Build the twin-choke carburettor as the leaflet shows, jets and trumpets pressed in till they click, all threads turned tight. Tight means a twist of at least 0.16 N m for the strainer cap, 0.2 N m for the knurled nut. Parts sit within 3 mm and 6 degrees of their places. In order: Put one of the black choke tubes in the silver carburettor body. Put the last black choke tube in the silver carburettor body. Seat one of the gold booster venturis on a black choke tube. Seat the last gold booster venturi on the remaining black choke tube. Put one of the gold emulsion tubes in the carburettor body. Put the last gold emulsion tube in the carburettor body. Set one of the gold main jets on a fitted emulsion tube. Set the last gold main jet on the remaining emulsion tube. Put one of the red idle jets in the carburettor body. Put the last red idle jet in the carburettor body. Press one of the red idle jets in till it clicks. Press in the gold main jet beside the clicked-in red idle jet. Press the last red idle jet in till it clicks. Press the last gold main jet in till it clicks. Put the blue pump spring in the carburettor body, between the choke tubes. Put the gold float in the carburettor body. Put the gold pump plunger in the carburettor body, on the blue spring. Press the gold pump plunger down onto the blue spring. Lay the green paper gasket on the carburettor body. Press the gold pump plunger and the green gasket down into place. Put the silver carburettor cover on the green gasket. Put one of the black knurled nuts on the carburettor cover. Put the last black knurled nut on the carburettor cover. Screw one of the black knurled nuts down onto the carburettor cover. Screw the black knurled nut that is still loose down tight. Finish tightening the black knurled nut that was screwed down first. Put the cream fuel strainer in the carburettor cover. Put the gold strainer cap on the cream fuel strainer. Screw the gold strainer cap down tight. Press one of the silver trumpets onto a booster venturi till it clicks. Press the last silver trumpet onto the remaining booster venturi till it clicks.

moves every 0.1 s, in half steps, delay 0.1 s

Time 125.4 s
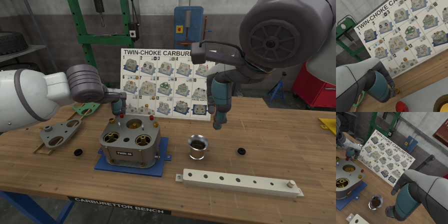C536 R531559327500600500502500600023t521528653i522588655m508554593e614531223 L452600378500600507494507400000t521454653i525431655m508446590e346554296

L501476499m500500496
L503452497500502500500m500500496
L505420488500504500500e499462501
L506400478500506500500m500500496e499450501
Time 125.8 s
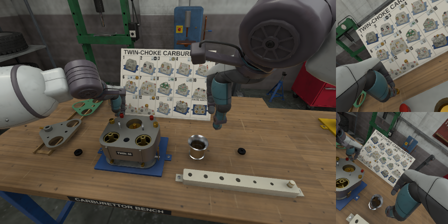C536 R531559327500600500502500600023t521528653i522588655m508554593e614531223 L452595378500600507494507400000t521454653i525431655m508446585e346552297

L508388473500508500500e497448500
L510396471497508500500m500500496e501452501
L509416475499506499500
L510440474500504500500m500499498
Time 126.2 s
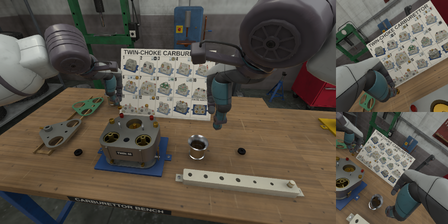C536 R531559327500600500502500600023t521528653i522588655m508554593e614531223 L454574372501600507489507401000t521454653i525431655m508446581e345542297

L519462452499504501500
L530472425500506500500e499484499
L538482400500508500500e499484499
L542488384499508499500e503484500
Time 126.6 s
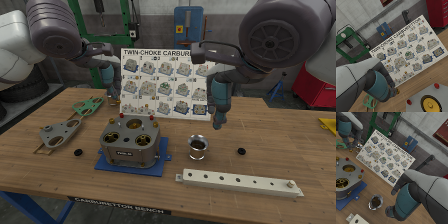C536 R531559327500600500502500600023t521528653i522588655m508554593e614531223 L458564362501600507485507401000t521454653i525431655m508445579e345538297

L543494383497508500500t502489496m500499499
L542502387497508500500
L536516409497508500500
L526528435497506500500e510508506
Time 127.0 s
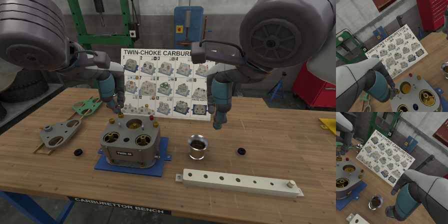C536 R531559327500600500502500600023t521528653i522588655m508554593e614531223 L466562338502600507479507402000t521453653i525431655m508444578e347536297

L515540462497504500500e503510503
L506544481499504501500
L501530496
L500510500
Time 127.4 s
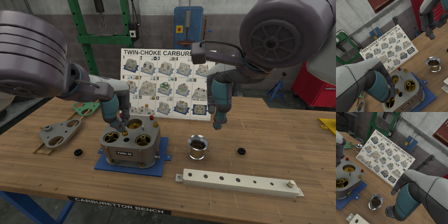C536 R531559327500600500502500600023t521528653i522588655m508554593e614531223 L470570328502600507476507403000t521453653i525431655m508444578e348538298

L500500500
hold
hold
L500506500503500500500
L501510499507500501500
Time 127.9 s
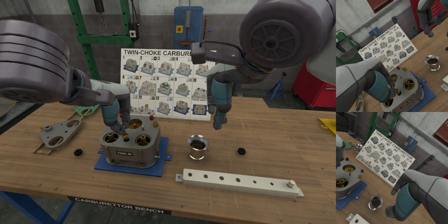C536 R531559327500600500502500600023t521528653i522588655m508554593e614531223 L470571328501600506475506403000t521453653i525431655m508444578e348539298

L500512497507500501500
L501510499
L500508500
L499506501
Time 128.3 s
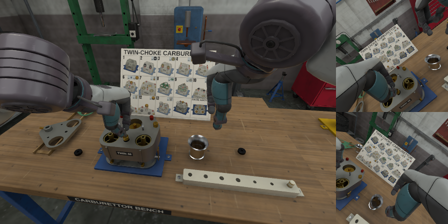C536 R531559327500600500502500600023t521528653i522588655m508554593e614531223 L470573328501599510475510404000t521453653i525431655m508444578e348540298

L499508501
L500508500
L501506499
hold
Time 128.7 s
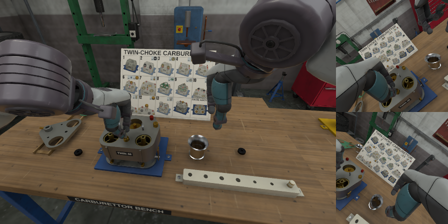C536 R531559327500600500502500600023t521528653i522588655m508554593e614531223 L470574328501599510475510404000t521453653i525431655m508444578e347541298

hold
hold
L499506501496500499500
L499506504491500498500t502492498i501509497
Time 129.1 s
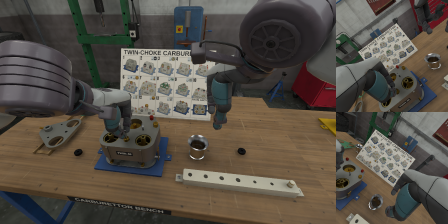C536 R531559327500600500502500600023t521528653i522588655m508554593e614531223 L470575328501599510475510404000t521453653i525431655m508444578e348541298

Lt501497499i501503499
L499506501t500501500i500499500
hold
Lt500501500i500499500
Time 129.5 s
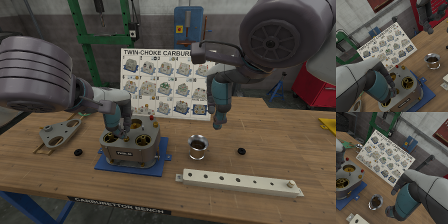C536 R531559327500600500502500600023t521528653i522588655m508554593e614531223 L470575328502600507475507403000t521455653i525429655m508444578e347542298

Lt500501500
Lt500503500i499497500
Lt500505500i499494499m500502503
Li499494499m500501505
Li500496500m500501510
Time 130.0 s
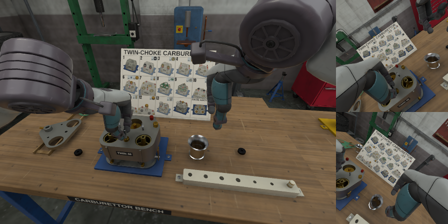C536 R531559327500600500502500600023t521528653i522588655m508554593e614531223 L470575328502600507475507403002t521457653i524427655m509445579e347542298

hold
Lm500500505
Li500501500m500500503
Lm500500503
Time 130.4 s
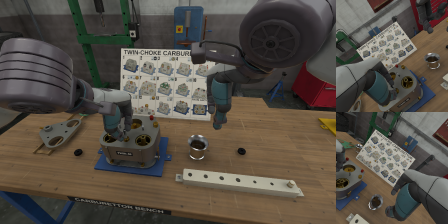C536 R531559327500600500502500600023t521528653i522588655m508554593e614531223 L470575328502600507475507403005t521460653i524423655m509446589e347542298

hold
L500498500m500500503
L500484500
L500470500499502501500
L500466497
L501474493
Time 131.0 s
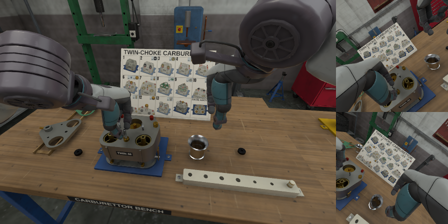C536 R531559327500600500502500600023t521528653i522588655m508554593e614531223 L470572328502600506475506403005t521460653i524423655m509446593e347541298

L498488482e501486499
L496500472e493488496
L496502478e494498497
hold
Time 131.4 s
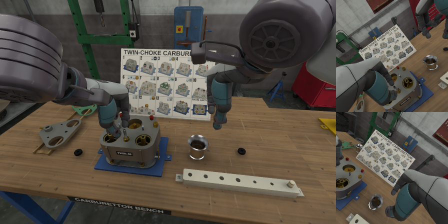C536 R531559327500600500502500600023t521528653i522588655m508554593e614531223 L469569325502600506474506404005t521460653i524423655m509446593e347538297

hold
hold
hold
L500504500500498500500
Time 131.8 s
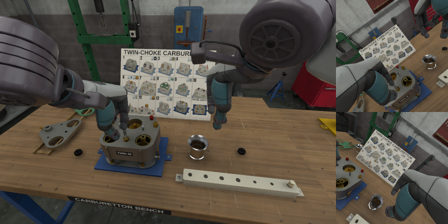C536 R531559327500600500502500600023t521528653i522588655m508554593e614531223 L469569324502600506474506404005t521460653i524423655m509446593e347538297

L500506500
L500510500
L500514500
L499520501500500500500
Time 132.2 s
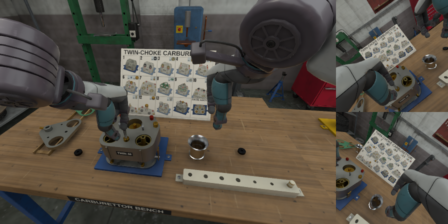C536 R531559327500600500502500600023t521528653i522588655m508554593e614531223 L469570323502600506475507403005t521460653i524423655m509446593e347539298

L499526501i499499500
L497530500
L497532500
L497530503i499498501
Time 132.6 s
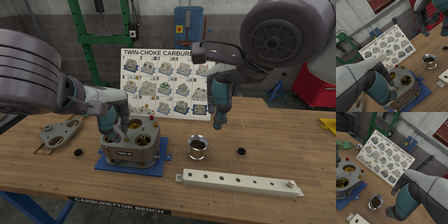C536 R531559327500600501502499600023t521528653i522588655m508554593e614531223 L469572323502600507475508403005t521460653i524424654m509446593e347541297

L497530503
L499530501
Li499497502
hold
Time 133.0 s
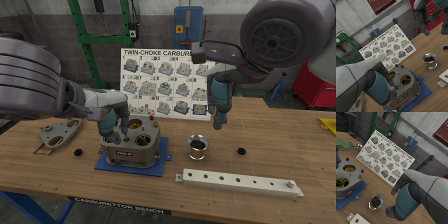C536 R531559326500600501502499600023t521528653i522588655m508554593e614531223 L469573323503600509475509403005t521460653i524424654m509446593e346542297

hold
L499508501495498503500e509490502
L497486503495494503500i499496501e507478504
L491474513496488502500
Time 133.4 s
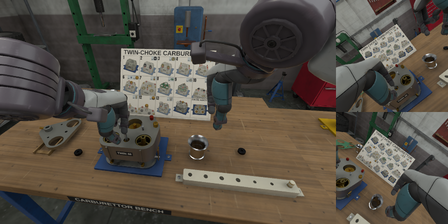C536 R531559326500600501502499600023t521528653i522588655m508554593e614531223 L469573323503600509476509403005t521460653i523423656m509446593e346541297

L482470524497480500500i500500499
L459480549497468500500i500502499
L438490576499458499500
L423500595500452500500e484494491
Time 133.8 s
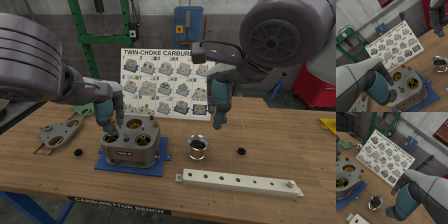C536 R531559327500600501502500600023t521528653i522588655m508554593e614531224 L464568329501600507490507401006t521460653i523422655m509446593e347538297

L419506600500450500500e485496492
L418510601500448500500e493502496
L418520598500448500500e500510500
L418530598500448500500e501512501
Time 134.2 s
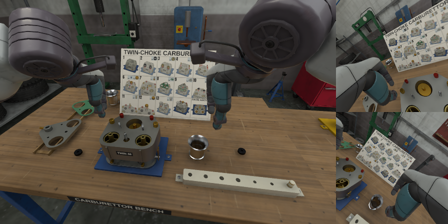C536 R531559327500600500502500600023t521528653i522588655m508554593e614531224 L448569350500600505526505404005t521460653i523423655m509446593e344538296

L421538598501448501500e509508505
L421542598501448501500e513488506
L422544597501448501500e520488510
L420542595501448501500e528500514
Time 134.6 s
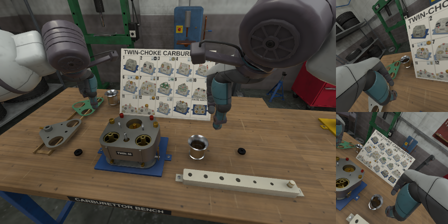C536 R531559327500600500502500600023t521528653i522588655m508554593e614531223 L431576370498600504560504420005t521460653i523423655m509446593e345539296

L422546594500448500500e537516519
L422546597500448500500e541520520
L423548598501450501500e555520525
L423544595501450501500e562518526
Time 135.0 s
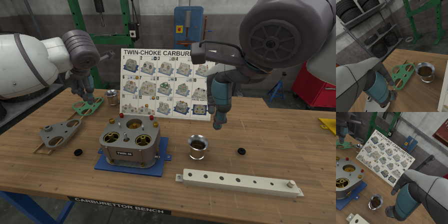C536 R531559327500600500502500600023t521528653i522588655m508554593e614531224 L415585390498600501586502448005t521460653i523423655m509446593e352540300

L427540588503452500500e571514529
L442536568501462501500
L460522550503474503500
L480512525503488503500
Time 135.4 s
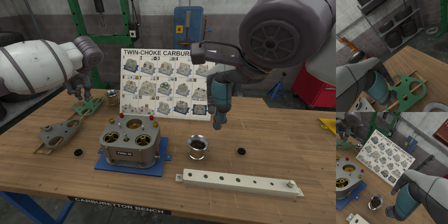C536 R531559327500600500502500600023t521528653i522588655m508554593e614531223 L400594408498600500598502480005t521460653i523423655m509446593e366544305

L495504509503496503500
L501500501
hold
hold
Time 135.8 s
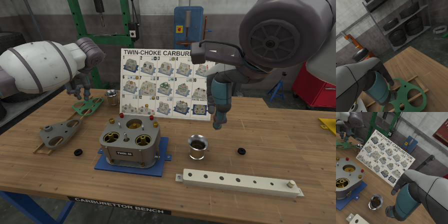C536 R531559327500600500502500600023t521528653i522588655m508554593e614531223 L397595412497600501599503486005t521460653i523423655m509446593e370544306

hold
hold
hold
L501502501
L501502501
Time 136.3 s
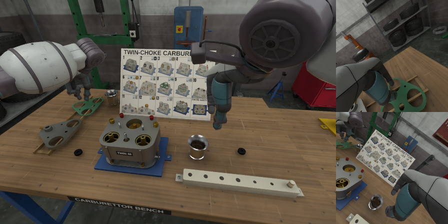C536 R531559327500600500502500600023t521528653i522588655m508554593e614531223 L397595412497600501599503485005t521460653i523423655m509446593e370544306

hold
hold
Lt500503501i500495500m500499501
Lt500522504i499473500m499497510
Lt500552498i498444491m497468539
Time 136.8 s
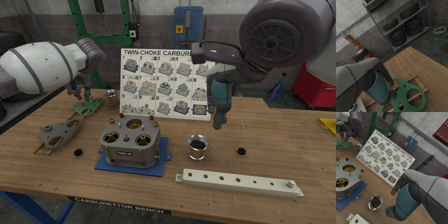C536 R531559327500600500502500600023t521528653i522588655m508554593e614531223 L398595412497600501599503485006t521461653i523422655m509446593e371544307

Lt500571484i501436483m496427544
Lt498560477i506444476m498404527
Lt497537478i505469482m500428503
Lt501515487i506485489m501465493
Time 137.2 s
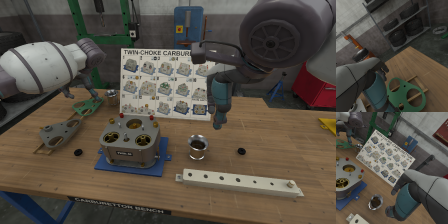C536 R531559327500600500502500600023t521528653i522588655m508554593e614531223 L398595412497600501599503485119t521529644i524355641m505381641e371544307

Lt502506493i503495496m501485493
hold
L500506500t501494507i501503503m500499502
L500520500t500489511i500507507m500506508
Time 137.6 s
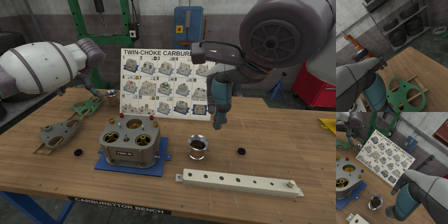C536 R531559327500600500502500600023t521528653i522588655m508554593e614531223 L397595412497600501599503485119t521544630i530340630m506342632e371544307

L500530500t500488510i500510509m500511510
L500534500t500490506i500511510m500511510
L500532500t500491505i500511509m500512509
L500532500i500510508m500505504
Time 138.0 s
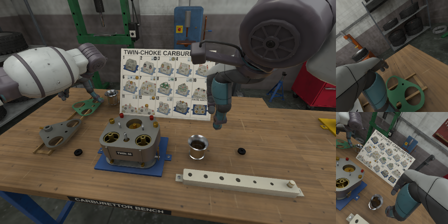C536 R531559327500600500502500600023t521528653i522588655m508554593e614531223 L397600412497600501599503485119t521532641i530350639m506351642e371547306

L500524500t500502499i500505504m500505504
L500514500i500505503m500505503
Lt500504497i500506503
L500502500499500501500t500499500i500505503m500506503
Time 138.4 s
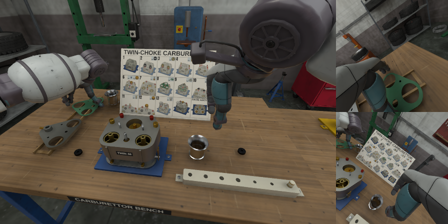C536 R531559327500600500502500600023t521528653i522588655m508554593e614531223 L398606412497600501599503485119t521529643i530359647m506358648e371550306

Lt500496502i500504503m500505503
L500502500t500496503i500503502m500504503
Lt500495503i500505503m500504503
Lt500496503i500505503m500505503
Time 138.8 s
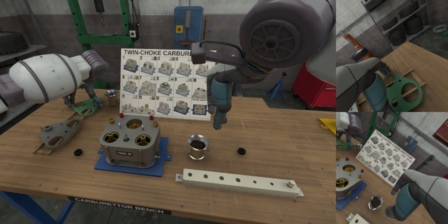C536 R531559327500600500502500600023t521528653i522588655m508554593e614531223 L398606412496600500599504485119t521527644i529364650m506365652e371550307

Lt500496503i500505503m500505502
Lt500496503i500506502m500506501
Lt500499500i500501501m500505500
L500488500500502500500t500496501i500501500m500501500
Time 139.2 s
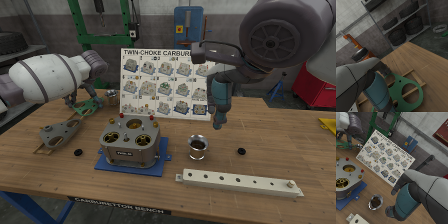C536 R531559327500600500502500600023t521528653i522588655m508554593e614531223 L397606412496600500599504485119t521523647i530370653m506370654e371550307

L500460500500510500500t500494501i500503501e484474497
L500428500500520500500e470458492
L503404497500530500500m500502501e457450485
L513406485500536500500t500497502i500499500e450458484
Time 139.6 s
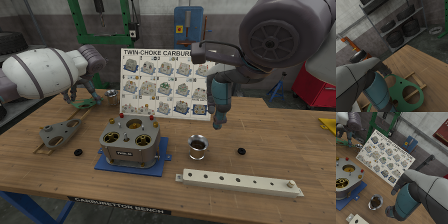C536 R531559327500600500502500600023t521528653i522588655m508554593e614531223 L397598412496600501597504478119t522520648i530374655m506370654e368546306

L531426469500536500500t500498501e446466479
L552452450499536499500t500502500i500499499m500502499e449478479
L574462432499540499500t500499502i500503500m500503500e454480480
L587470417499544499500t500499502i500505500m500504500
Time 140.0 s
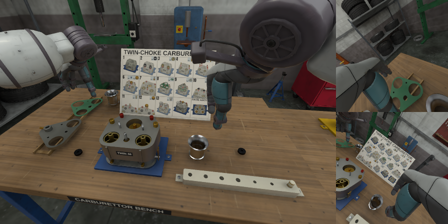C536 R531559327500600501502499600023t521528653i522588655m508554593e614531223 L404582406496600502588504453119t521517649i530374655m506372655e357538302

L594470412499546499500t500496502i500505500m500505500
L594472410499546499500t500493502i500505500e474490487
L596472411499544499500t500494502i500505500m500504500e484484491
L596472411499544499500i500505500m500505500e491488495
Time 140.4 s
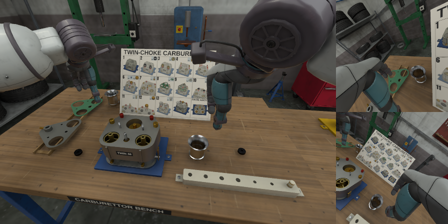C536 R531559327500600500502500600023t521528653i522588655m508554593e614531223 L422576388497600504568505427115t521514652i530380655m506378655e349536298

L596472411496546499500t500494501i500504500m500505500e499492499
L596476411496546499500t500494501i500504500m500505500e504490501
L596480411497546497500t500495500i500505500m500505500e509486502
L597486409499546499500t500496500m500505500
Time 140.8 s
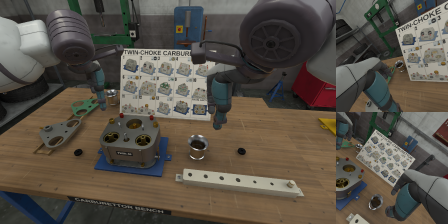C536 R531559327500600500502500600023t521528653i522588655m508554593e614531223 L442570368497600504541505409102t522507653i529386655m506383655e348533298

L597492409499546499500t500496500i500505500m500505500
L594500412497544500500t500496500i500505500m500505500e526504513
L589506418496542499500t500496500i500505500m500505500e525498511
L574512432497538497500t500496500i500505500m500505500
